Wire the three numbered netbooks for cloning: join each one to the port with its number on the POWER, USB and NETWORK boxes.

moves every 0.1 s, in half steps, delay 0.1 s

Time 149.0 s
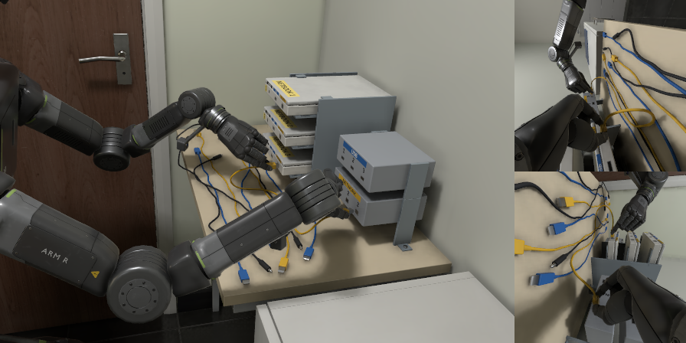C527 R547625452569562537459492591003t515533625i517557626m507545562r490543556l478542551e459625392 L509624500577561518472508596002t512465625i516442627m507455562r490457556l478458550e406635537

R502498501t502513497i501489496
R503498503
R505496504t500513496
R507498503
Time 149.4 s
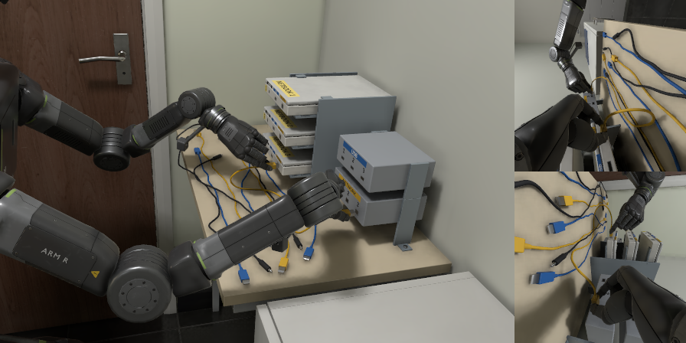C527 R547625452569562538459490591004t517533625i516558626m507545562r490543556l478542551e459624393 L509624500577561518472508596002t512465625i516442627m507455562r490457556l478458550e406635537

R508498501
R506498500
R504498500
Rt500512496i502486495
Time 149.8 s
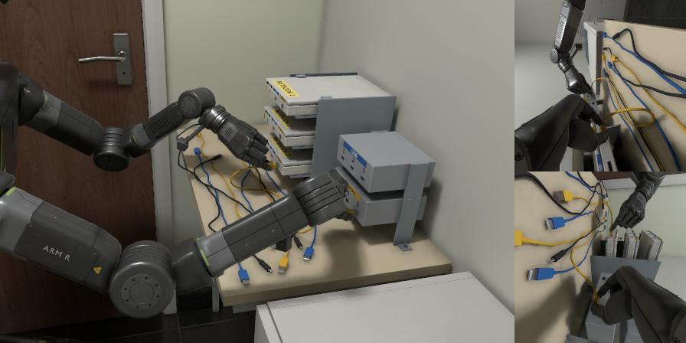C527 R549625452569562538459490591003t516533625i516558626m507545562r490543556l478542551e460622393 L509624500577561518472508596002t512465625i516442627m507455562r490457556l478458550e406635537

R502498501t500514496i503484494 Lt504481494i503519493
Rt500516495i503482493 Lt504487496i502514496
Rt500519494i504480492 Lt504486495i503515495
Rt500521493i504478491 Lt504483494i503517494
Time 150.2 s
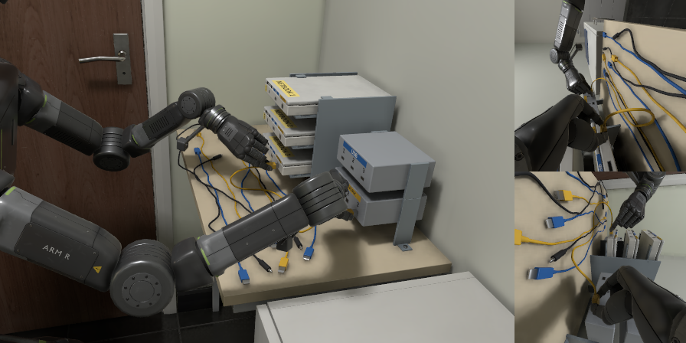C527 R549625452569562538459490591003t516533625i516558626m507545562r490543556l478542551e460622394 L509623500577561518472508596002t512465625i515441627m507455562r490457556l478458550e406635537

Rt501523492i504476490 Lt504481494i503520493
Lt503486496i501514496
Ri504477490 Lt504483495i503516495
L499498502t504481493i503519493
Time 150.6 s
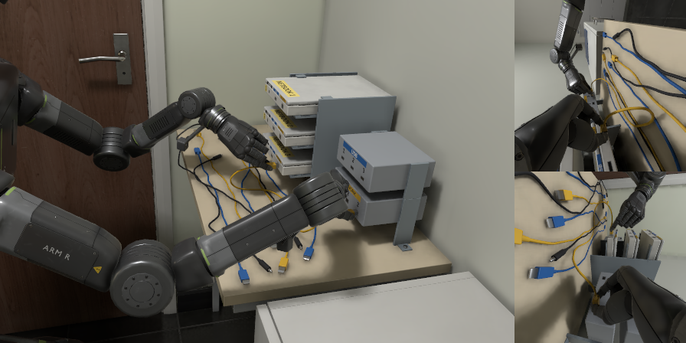C527 R549625452569562538459490591003t514533625i516557626m507545562r490543556l478542551e460622394 L509623500577561518472508596002t512465625i515441627m507455562r490457556l478458550e406635537

R501498503 L501496503t504480493i503520492
R502498505 L501494503t503486496i502515495
R505496509 L505494504t504483495i503517495
R510498508 L511494505t504481494i503519494
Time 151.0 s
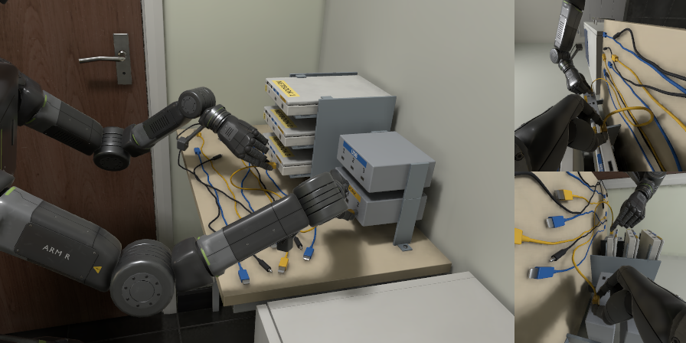C527 R549625452569562538459490591003t514533625i516557626m507545562r490543556l478542551e460622394 L510623500577561518472508596002t513465625i515441627m507455562r490457556l478458550e407635537

R514498508 L515496506t504479492i504522492
R516500509 L518498509t503477491i504524490
R516500509 L520500510t502475490i503526489
R519500508 L518502509i500527488
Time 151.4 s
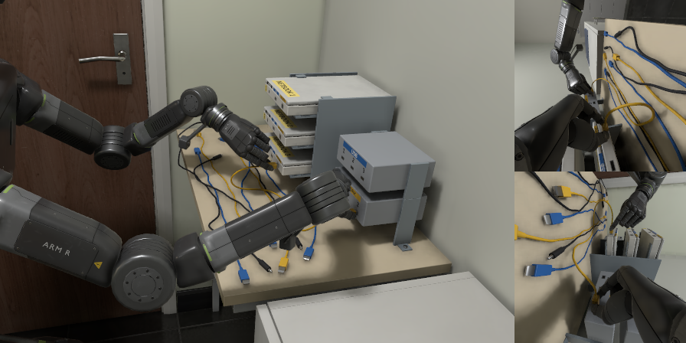C527 R551625453569562537459491591003t515533625i516556626m507545562r490543556l478542551e461620395 L511623500577561517472508596001t516464625i519441627m507455562r490457556l478458550e408633536

R519502508
hold
L517502511
hold
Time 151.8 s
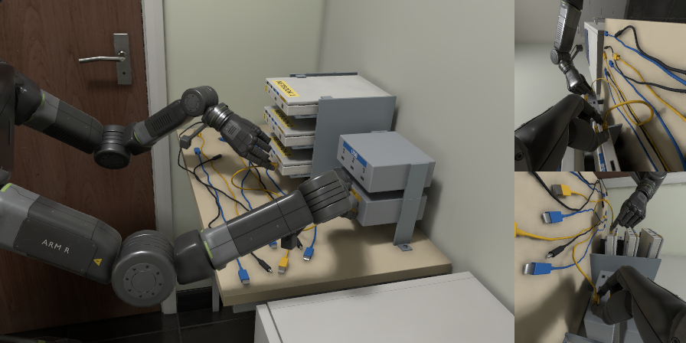C527 R551624453569562537459491591003t516533625i516557626m507545562r490543556l478542551e462619395 L511622500577561517473508596001t516464625i518441627m507455562r490457556l478458550e408633536

Lt501477491
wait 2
R515504511t502525490 L516504513t501475490i503529487
R515508515t502527490i505475489 L517506518t501474489i503530486
Rt502527489 Li504531486
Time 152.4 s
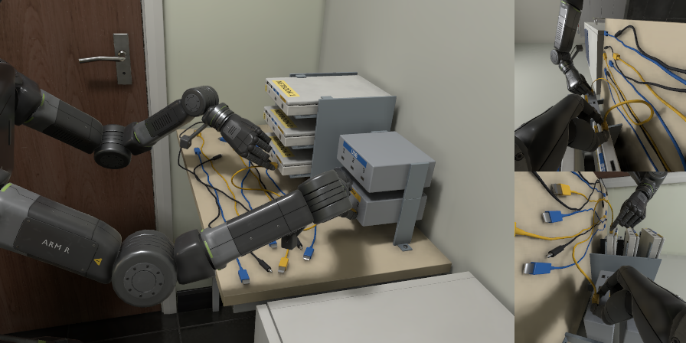C527 R551625453569562537459491591002t517534625i516557626m507545562r490543556l478542551e462619395 L511623500577561517473508596001t516464625i517441627m507455562r490457556l478458550e408633536

R516506513i505475488 L517504516
hold
hold
R511506509
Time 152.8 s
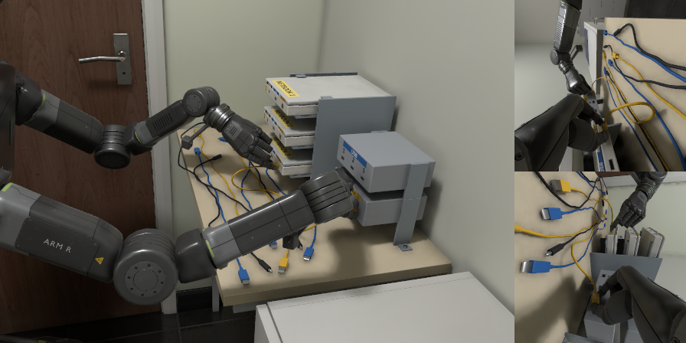C527 R552625454569562537459491591002t517534624i516557626m507545562r490543556l478542551e462619396 L512623501577561517473508596001t515464625i516441627m507455562r490457556l478458550e408633536

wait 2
R512506507t501529488i505472486 L508502507t501486496i502516495
R514506503i506471486 L501502503t500501500i500501500
L499502502i500499500
R511506505t501529487 L499502502t501502500i500499500
L499500502i500499499
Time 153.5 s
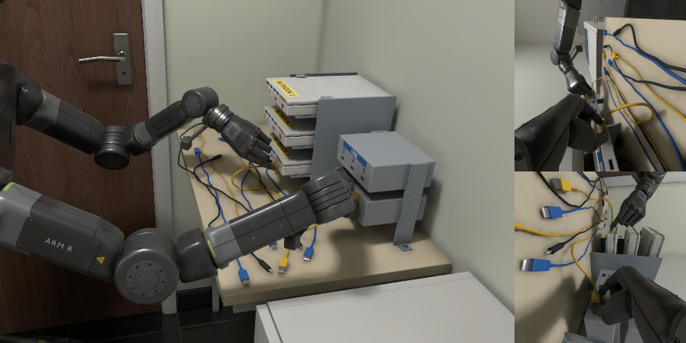C527 R552625454569562538459491591002t517534624i516557626m507545562r490543556l478542551e462618396 L511623501577561518472508596004t514466625i515439628m507455562r490457556l478458550e408634537

L499500502t501503500i500499499
L499500502t500507500i499493498m500501504r500502503l501501503
Lt500506500i499493498r500501503l500501503
Lt500503500i500496499m500501508r500502507l501502506
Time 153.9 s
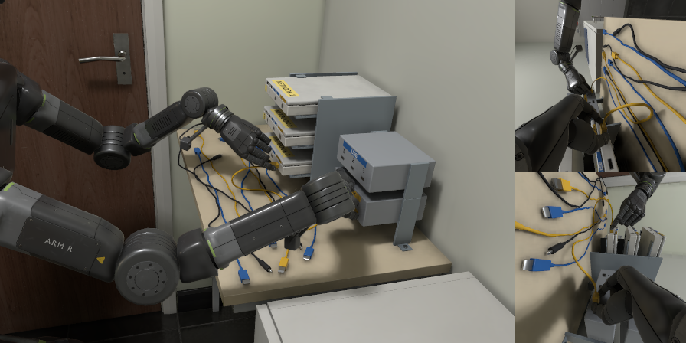C527 R552625453569562538459491591001t517535624i516558626m507545562r490543556l478542551e462618396 L511623501577561518472508596010t515470625i515435626m507456564r490458557l478459552e407634537

Li500500499m500500504r500500504l500501503
Li500502500r500501503
Li500502500m500500502r500500502l500500502
hold
Li500502500r500500502
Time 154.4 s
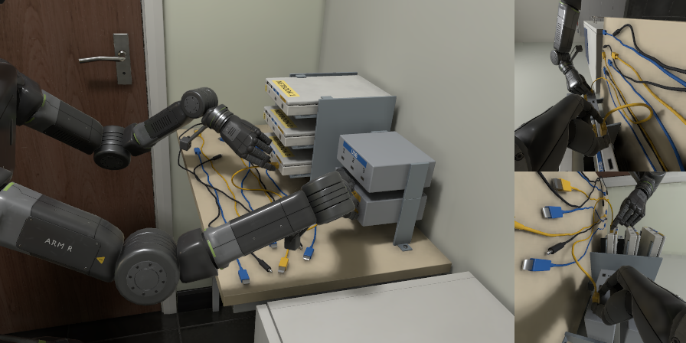C527 R552625453569562538459491591001t517535624i516558626m507545562r490543556l478542551e462618396 L511623501577561518472508596012t515472625i515433625m507457571r490459564l478460557e407634537

R511506505 Lm500500502r500500502l501500502
L504500500i500501500m500500502
Lr500501501
Lm499500502r500501501
hold
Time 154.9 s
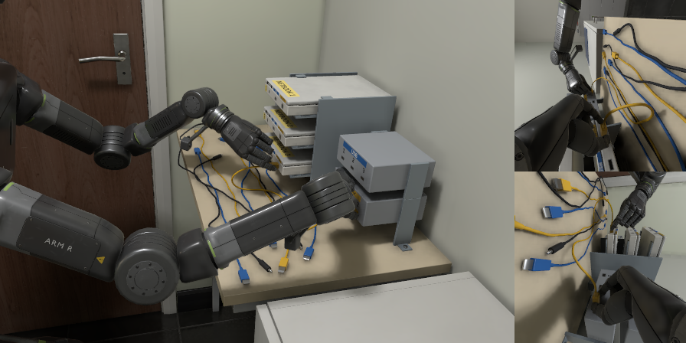C527 R552625453569562538459491591001t517535624i516558626m507545562r490543556l478542551e462618396 L511623501577561518472508596012t515472625i515434625m506457573r490460566l479460559e408634536

hold
R506502502t501515495i503484494
R500498500t500501500i500499500 L499500502
R498496499t500499500i500501500 L493494501
Rt500498500i499501500 L482486506e493504501
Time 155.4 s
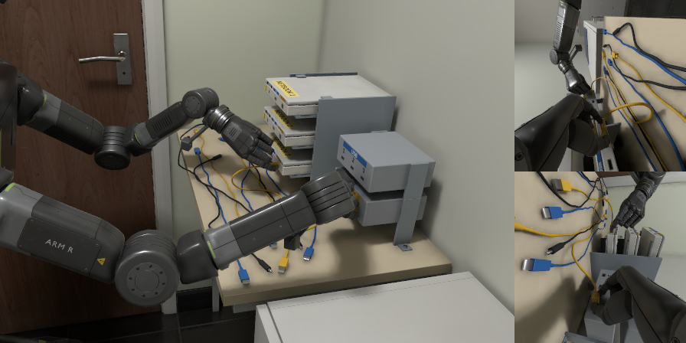C527 R552625453569562538459491591004t517534624i516560627m507545562r490543556l478542551e462619395 L511624501577561518472508596012t515472625i515434625m506457574r490460566l479460559e407634537

R496496500i500501499 L466476525500496500500
R492496499t500497500i500502500 L458474545500492500500
R486488498t498493500i499507499m500499504r500500503l500499503 L457480562500480500500
R476478495t498494500i499506499r500499504 L465490565500470500500t500501500i500501500
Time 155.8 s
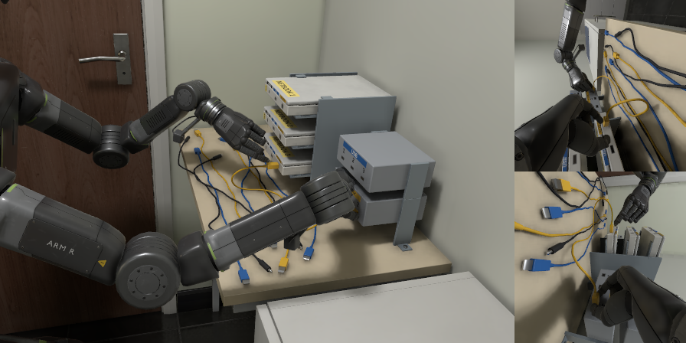C527 R552624453569562538459490591008t517530624i515563626m507545563r490543556l478541551e461620395 L505620509576561522466508594012t515472625i515434625m506457574r490460566l479460559e403635541

R462468487500508500500t498498500i499503499m500499508r500498507l501498506 L472496562500464500500
R454464479500520500500m500500504l501499503 L475498555500462500500
R456474480500536500500i500499500r500500503l500500503 L477500551500460500500
R467484486500548500500m500500502r500500502l500500502 L480500550500460500500
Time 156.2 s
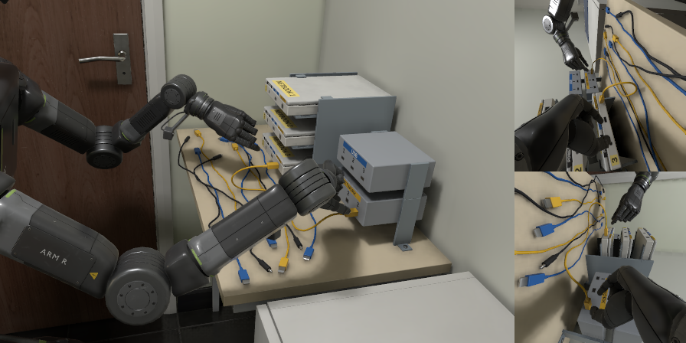C527 R544618449573562528471491595012t515528624i515566625m507544569r490541563l478540556e457627390 L499619521568561541443508582013t515473625i515433626m506457574r490460566l479460559e398637543

R473492491500554500500r500500502e468546511 L483502547500460500500e496518483
R478492495500554500500r500499503e472536521 L484504545500460500500
R480494496499554502500m499500502r500500502l501500501e480524511 L485504541500458500500
R481494492498554499500m499500502r500500501e488514508 L485502541500458500500
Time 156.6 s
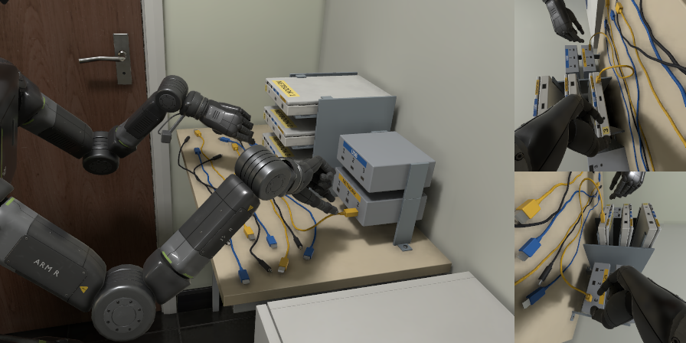C527 R540617447578562500508491599012t515528624i515566625m507543571r490540566l478540558e451635392 L496620531554561558423508563013t515473625i515433626m506457574r490460566l479460559e397640539

R481498492498554499500m500500502e493508506 L484506539502460501500
R483500495500556500500m500500502l500499501e502498505 L485506541502460501500
R486502497500556500500m500500502e511488505 L487504542500460500500
R487504495500556500500e516482509 L487506542500460500500
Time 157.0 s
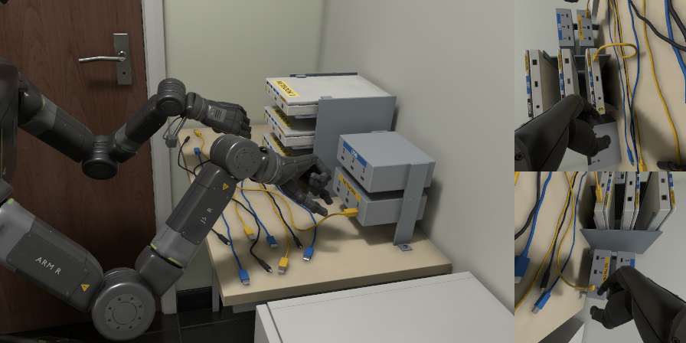C527 R536617445572562470544492589011t515528624i515566625m506543573r490541566l479539559e451635393 L492622540535562570408508539013t515473625i515433626m506457574r490460566l479460559e398642536

R489506495500554500500e520476515 L489506543500460500500
R490510498500554500500e523470518 L491506544502460501500
R492512499500554500500e527464524 L494506547502460501500
R494514500500554500500e526460532 L498508547500460500500
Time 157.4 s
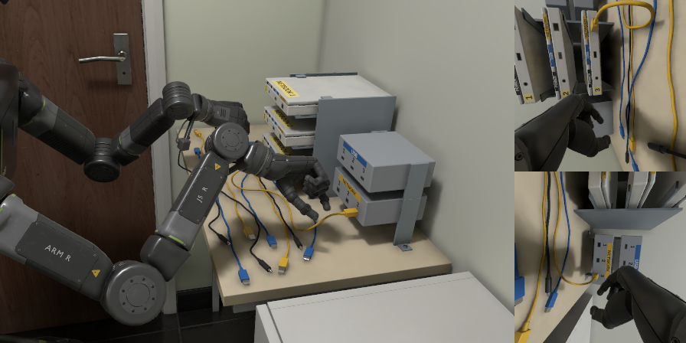C527 R534620443556562445574492567011t515528624i515566625m506543574r490541566l478539560e455630396 L490624550515561578401508512013t515473625i515433626m506457574r490460566l479460559e401642533

R496516500500556500500e519464549 L506510550500460500500
R497516501500554500500 L514510551500460500500
R499520502499554502500 L525512549502462501500
R499520502497554501500 L536512545502462501500e547460496
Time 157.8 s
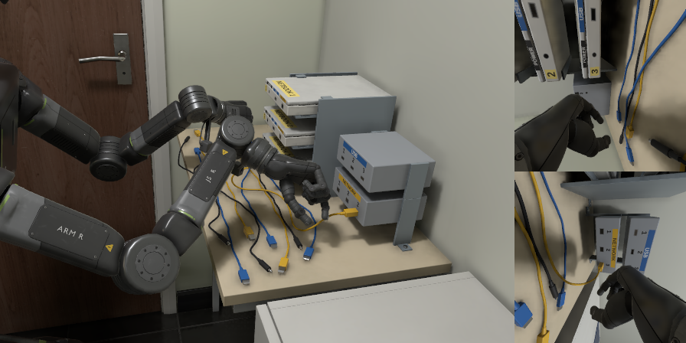C527 R533624443531562428594492534011t515528624i515566625m506543574r490541566l478539560e458623407 L492626560492562578402508484013t515473625i515433626m506457574r490460566l479460559e407638530

R500524500498552499500 L546518540500464500500e551446508
R500526500500548500500e502456564 L551522538501466498500e552436510
R498532499500538500500e503460545 L545528533501476498500e542450502
R496534498500526500500e504470528 L534530523501488498500
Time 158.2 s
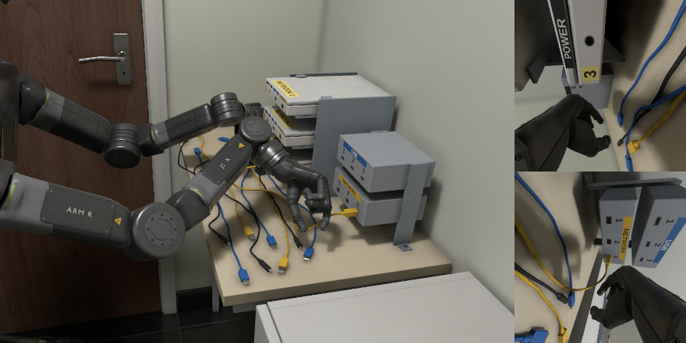C527 R532629443506561421600492502011t515528624i515566625m506543574r490541566l478539560e458616419 L501631568475561575408508462013t515473625i515433626m506457574r490460566l479460559e417627531

R495532496500514500500e502486512 L519526512500496500500
R497522497e504494502 L507516503
R499512497i500499500e503496497 L501506498
Re503496497 L499504497
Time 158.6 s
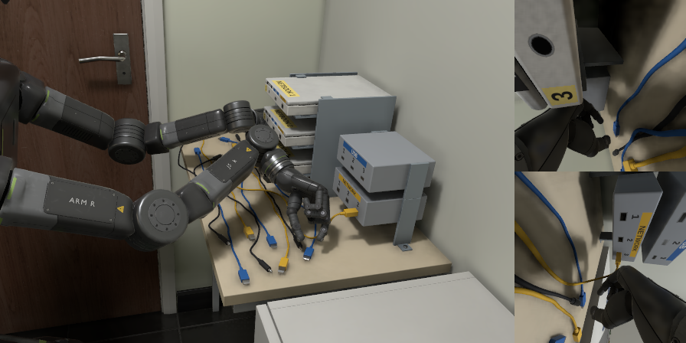C527 R532635443501561421600492495011t515528624i515566625m506543574r490541566l478539560e459614420 L503635570473561574409507460013t515473625i515433626m506457574r490460566l479460559e419626530

R499498497
hold
hold
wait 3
R499500497 L495494496
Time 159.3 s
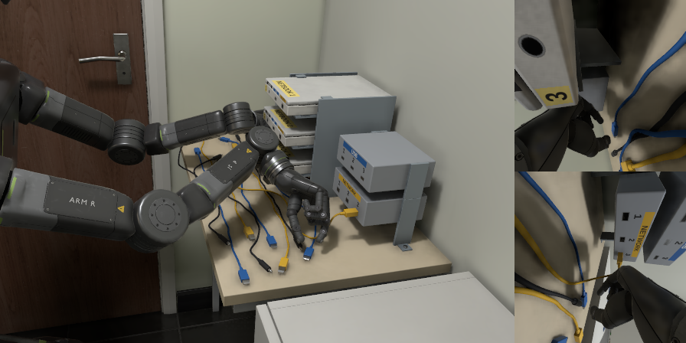C527 R532635443501561421600492496011t515528624i515566625m506543574r490541566l478539560e459614420 L504636570473561574408508461013t515473625i515433626m506457574r490460566l479460559e419626530

hold
L497496497
hold
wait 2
R497500492 L499498497
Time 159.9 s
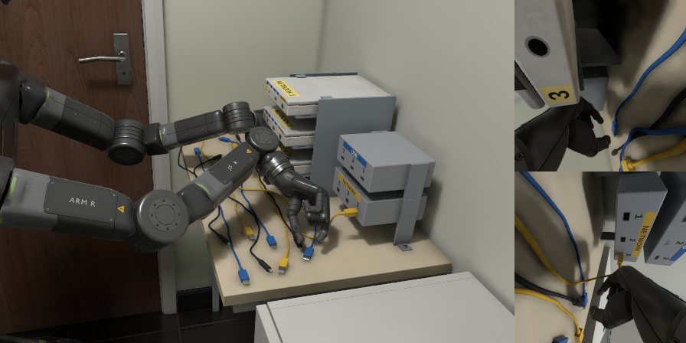C527 R532635443501561421600492496011t515528624i515566625m506543574r490541566l478539560e459614420 L503635570473561574408508461013t515473625i515433626m506457574r490460566l479460559e418627530

R496504490 L498500499
R496514488 L498504499
R497522492500502500500 L498508499
R498522495 L498510499
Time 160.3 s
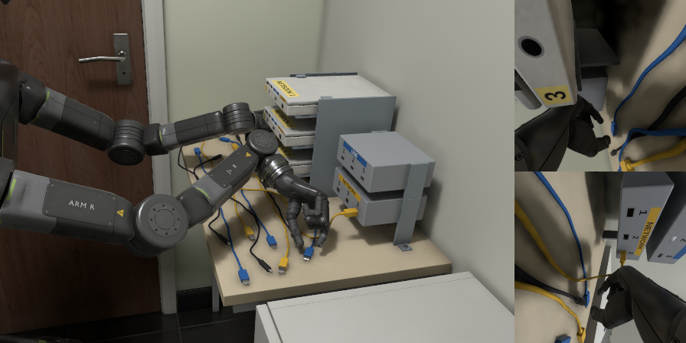C527 R532638441501561421600492495011t515528624i515566625m506543574r490541566l478539560e459616418 L503637570473561574408508461013t515473625i515433626m506457574r490460566l479460559e418627530

R497516497 L499512497500502500500
R500506500500498500500 L499510497
R502500501e504490500 L498510499
R507498503500494500500e508486497 L498508499
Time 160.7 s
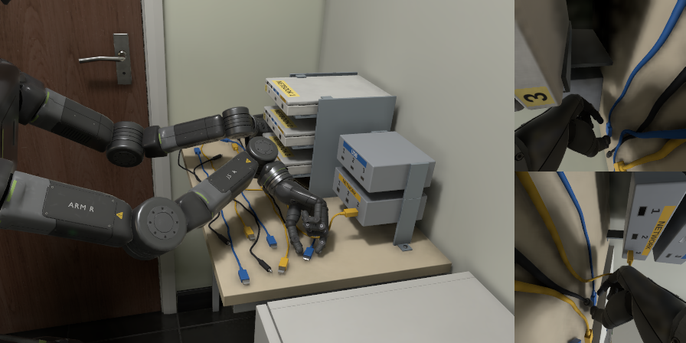C527 R532640441501561421600492496011t515528624i515566625m506543574r490541566l478539560e458616418 L503639570474562574408508461013t515473625i515433626m506457574r490460566l479460559e417628530

R511498500500492500500i501499500e507486494 L498510499
R512498498e504492495 L498510499
R508496497500496500500e503496499 L498510499
R500502500e500502500 L498512499
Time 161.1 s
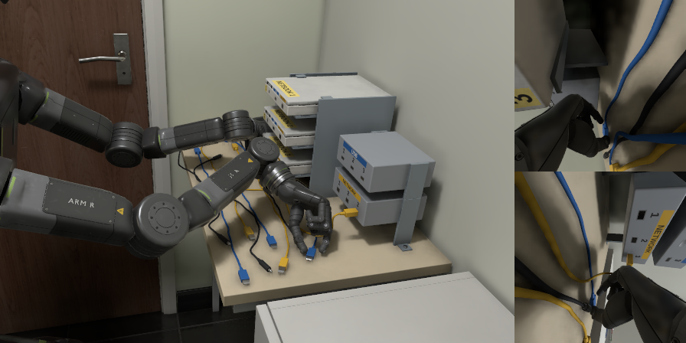C527 R534640441504561421600492500011t515528624i516565625m506543574r490541566l478539560e460615417 L503641570474561575408508461013t512473624i515433626m506457574r490460566l479460559e417629530

R493504501i499500500e497504501 L497512501t504501500
R493512501
R496516500 L497512501t506501500
Lt507501500
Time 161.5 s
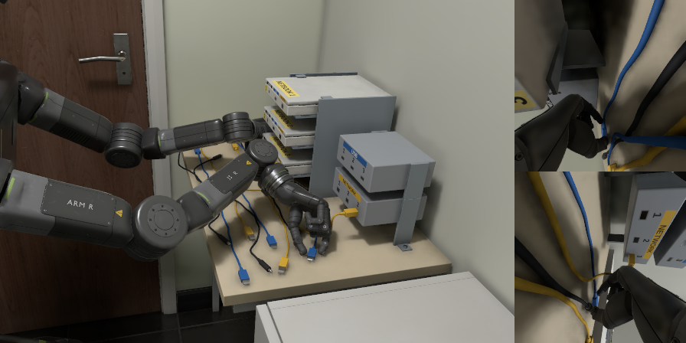C527 R533641442505561421600492500010t512529624i515565625m506543574r490541566l478539560e459616417 L503642569474561575408508462013t511473624i515433626m506457574r490460566l479460559e417628529

Rt504499501i500501501 Lt508501500
R499508497t504501501i500497500 Lt507498501i501504500
Rt504504501i501495500 Lt505496501i501506500
Ri501493500
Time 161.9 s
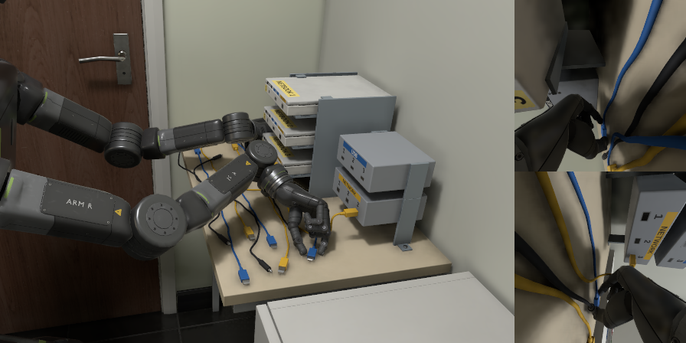C527 R533642442505561421600492500009t511530624i515565626m506543574r490541566l478539560e459616418 L504642569474561575408508462013t510473624i515434626m506457574r490460566l479460559e417628529

Rt504506500 Lt505494500i501508499
Rt504507500i501491499 Lt504493500i501509499
Rt504507500i502490499 Lt504493500
Rt503502500i501491499 Lt504494500i501510499
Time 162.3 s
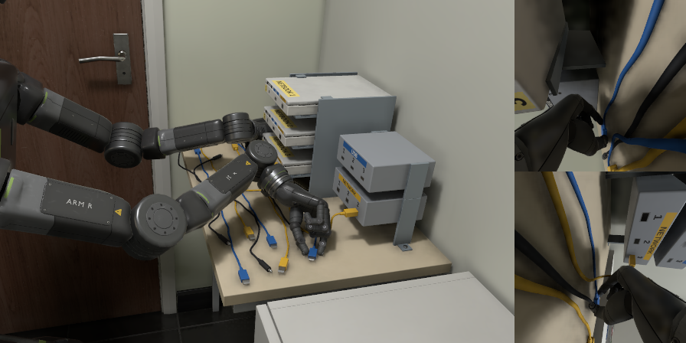C527 R533641442506561421600491501004t511534625i515562627m506543574r490541566l478539560e459616418 L504641569475561575408509462008t511469625i515436627m506457574r490460566l479460559e417628529

Rt504507498i502488497m500500499r500500499l500500499 Lt504493500i501511499
Rt504512497i503483495m500500497r500500497l501500497 Lt504493500i502512499
Lt504497500i502512498
Rm500500497r500500497l501501497 Lt504494498i502513496r500500499
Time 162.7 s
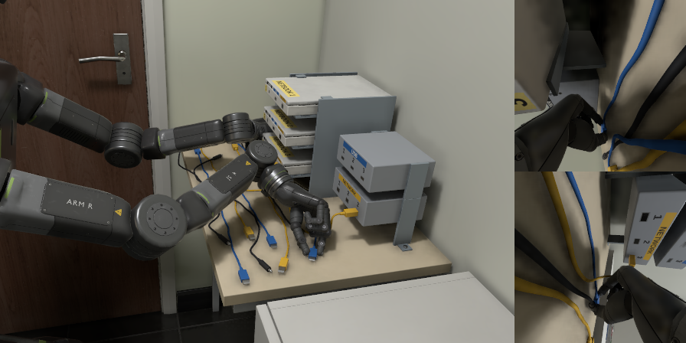C527 R534641442506561421600491501002t512535625i515561627m506543572r490541564l479539557e459616418 L504641569475561575408509462003t511466625i515438628m506457574r490460566l479460559e417628529

Rm500500497r500500497l501501497 Lt505490497i503516495m501500497r500500497l500500497
L493512501
R497504497m500500497r500500497l500500498 L493506501t504489497i503517495m500500497r500500497
R497498497 L493500501m500500497r500500497l501499498
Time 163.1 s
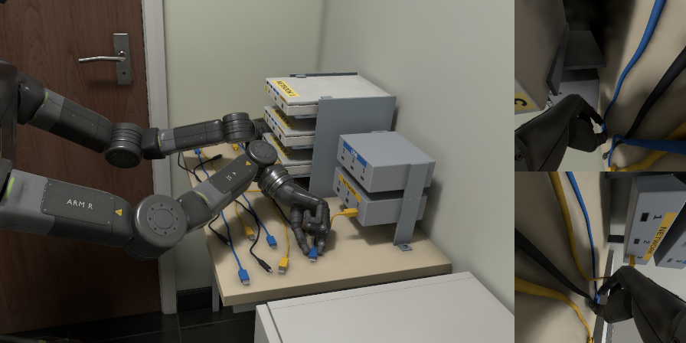C527 R534641442506561421600491501002t512535625i515561627m506543569r490541561l479540554e459616418 L504641569475561575408509462002t512465625i515439627m507457571r490460563l479460556e417628529

R497490497m500500497r500501497l500501498 L493492501
R495482496 L493484501m500500497r500500497l501499498
R495478496t503511497i502487496m500500497 L496480500
R496480498t503509498i501490497m500501499r499501500l500501500 L498480499t501491498i501512497m500500497r500499497l500500498
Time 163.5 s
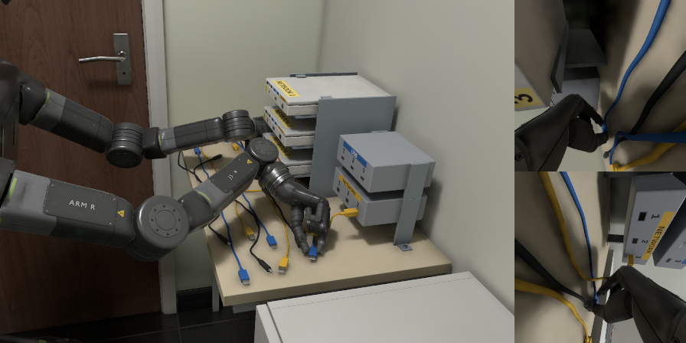C527 R533639442505561421600492500003t513533625i516559627m506543566r490541558l479541552e460615416 L503639570474561574408508461003t513466625i516441627m506457568r490460560l479459554e417628530

R498488499m500501501l500500501 L499488497t501492498i501510497m500499498r500499499
R498494499i501490497r500500502l500500502 L499492497m500499499r500498500l500501500
Rm500500502 Lt502491498m500500501l500500501
Rt502511497i502489497 Lr499500501
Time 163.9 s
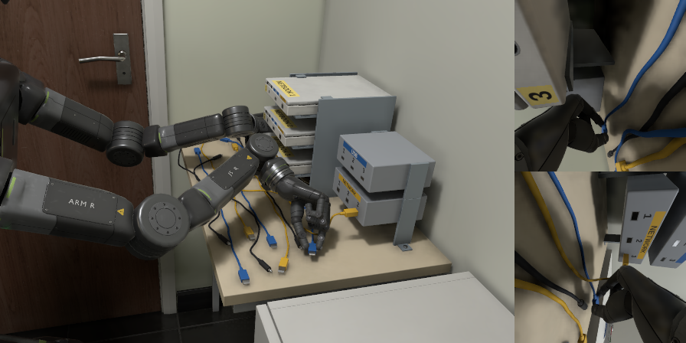C527 R533638442505561421600492500004t513532626i516559627m506544566r490542560l478541554e460615417 L503638570474562574408508461004t512467625i516442627m506456566r490458559l479460554e418627530

R499498497t502512497i502488497r500500499
Rt502513496i502487496m500500499l500500499
Rt503514496i502486496m500500498r500501498l500500498
Rt502513497i501487496
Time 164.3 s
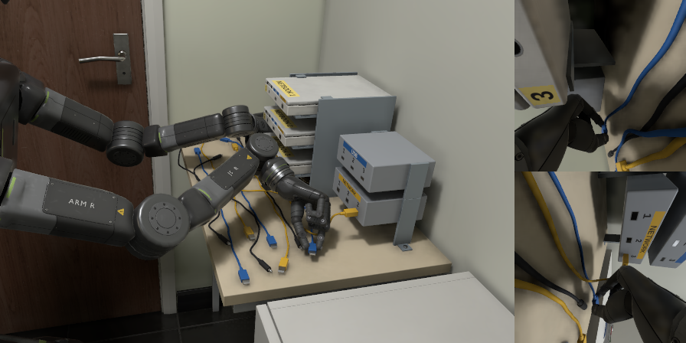C527 R533638442505561421600492500004t513532626i516558627m506544566r490542559l478541553e460615417 L503638570474562574408508461004t512468625i516442627m506456567r490459560l478459554e418627530

R496492498t502512497i501489497 L496492498t503487496i502510497
R496480498500498500500t502513497i501488496 L493480495500502500500i502511497r500499499
R495466496502486501500 L480468485500510500500m500500499
R491458490502470501500 L459458473500524500500t502487497l500500499
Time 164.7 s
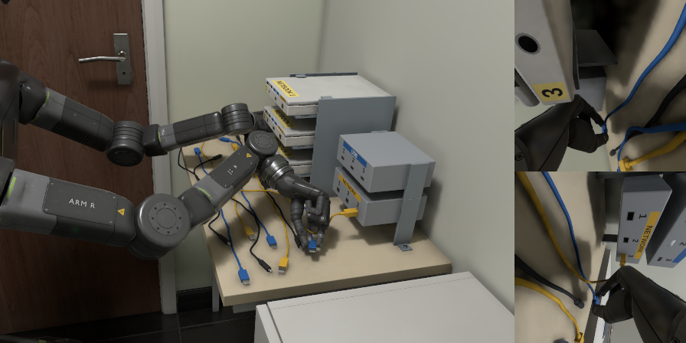C527 R533634442507561421600493504004t512532626i516558627m506544565r490542558l478541552e461614415 L502635569476562575407508464003t513466625i516441627m506456567r490458559l478459554e416628531

R486456486502456501500 L443458459500538500500t502488497r500500499
R483456484502448501500 L439462449500546500500t502486496i502513496m500499498
R486458488502446501500 L448472442500550500500t503485495i502515495r500499498l501499498
R488462493501444503500t503515496i502487496e502506416 L460480438500552500500t503484495i502516495m500499498r500499498
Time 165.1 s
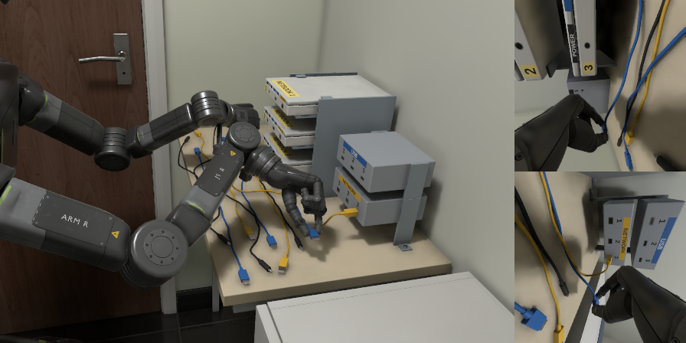C527 R531626440532562429593493536004t512532626i516558627m506544565r490542558l478541552e462619397 L492628560499561579401508492003t512466625i516441627m506455565r490458558l478459553e404636538

R494466500501444503500t504517495i503485495m500501499r499500499l500501500e501498423 L472486437499552502500t503482494i502518494m500500498r500499498l500499498
R495466502502444501500t503515496i502487496l500501499 L480488438499552502500i502519493e459508531
R496468505502446501500t503516495i502485495m500501498 L486490438497552501500t504481494i503520493e464502531
R498468506501446503500t503517495i502483494r500501499 L490490440498552499500
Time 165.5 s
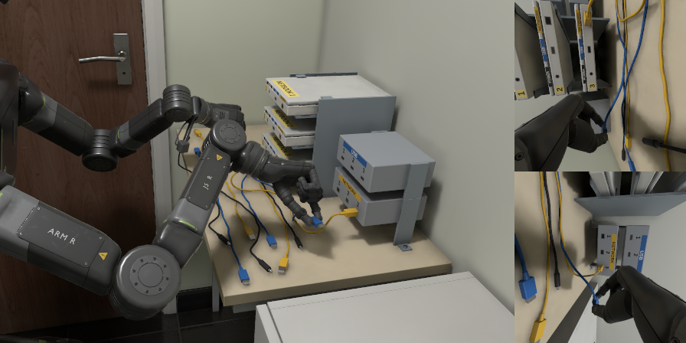C527 R531620441556563447572494569004t513533626i516558627m506545564r490542557l478542552e462619383 L489626547527562574404507528003t512466625i515442627m506455563r490457556l478458551e395639544

R501470507501446503500t504519494i503482493 L493490443498552499500
R501472507502444501500t504520494i503480493 L496492442500552500500
R503470508502444501500t504521494r500500499 L497492443499552502500
R503470508501444503500 L498494441497552501500
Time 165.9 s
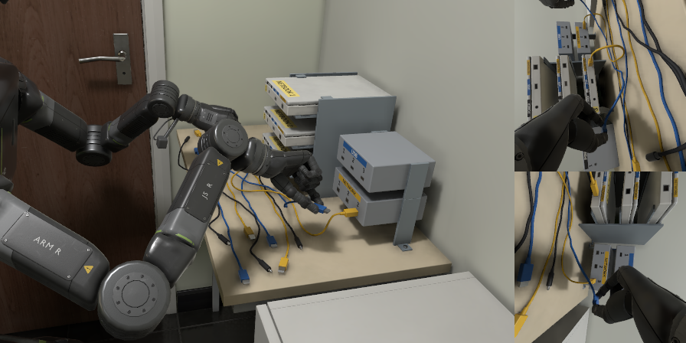C527 R532614444572564472541494591004t512533626i516558627m506545563r490543556l478542551e461616371 L489624535551562560420507560003t512466625i516442627m506455563r490457556l478458551e389638549

R505470509503444503500 L500492442498552499500
R507470509503444503500t504521493 L503492441498552499500
R513470510504444502500 L506492438498552499500
R517470511502446501500 L509494435497550501500
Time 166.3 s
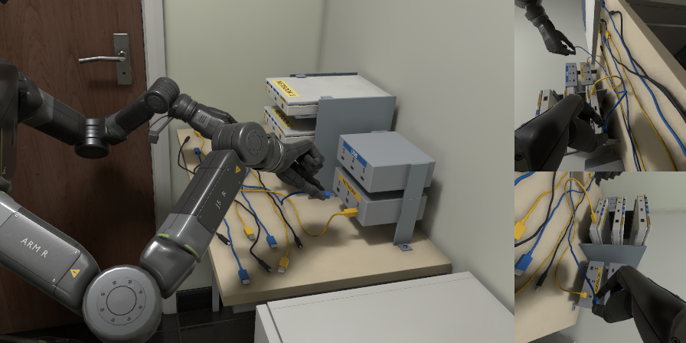C527 R534608447576565501504493600003t512533626i515558627m506545563r490543556l478542551e461610364 L490623522569562538447508584003t512466625i516442627m506455563r490457556l478458551e388634554

R523474512502448501500 L521496437499548502500
R529480514502452501500 L535496447500542500500
R535488514502464501500 L543500468498530499500
R538496513502478501500 L547502491498516499500
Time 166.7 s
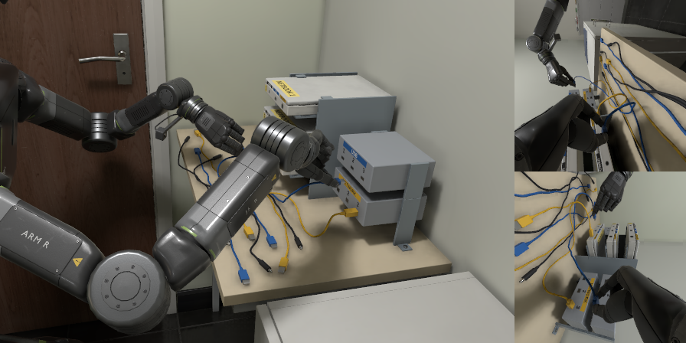C527 R540605450571566525473492596003t512533626i515558627m506545563r490543556l478542551e464605368 L497623511576563517472508596003t512466625i516442627m506455563r490457556l478458551e394630553

R534498512500490500500t503516496i503484495 L539500505500508500500
R523498507t503512497i502487496 L525498508t503485496i502514496r500499499
R512496503m500499501r500500501 L511496505t503489497i502511497
R503498499l501500501 L504498502m500500501r500500501l501500501
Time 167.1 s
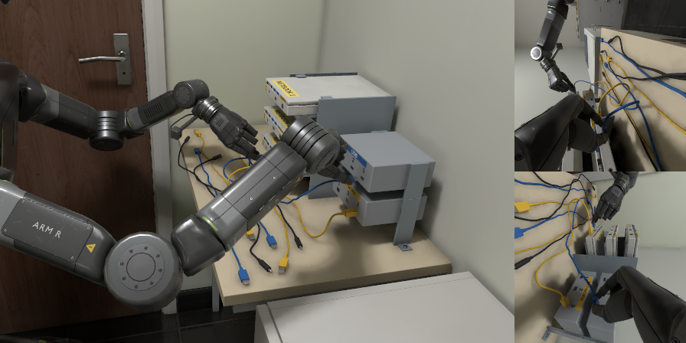C527 R546605452570566529469492595004t513532626i516558627m506545563r490543556l478542551e466603373 L503623511577563514476508597003t512466625i515441627m506455563r490457556l478458551e399628552

Rm500499502 Lt503488497
Ll501501501
hold
hold
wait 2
